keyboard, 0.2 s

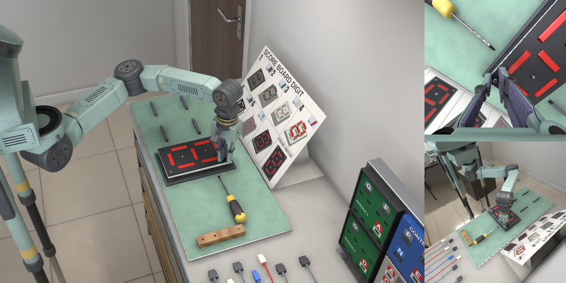R 48 1047 1088, 0 100 0, -86 1 52, 13. Base. Camera 1115, 0 67 74, 100 0 0

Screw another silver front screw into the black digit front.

> w1 z9
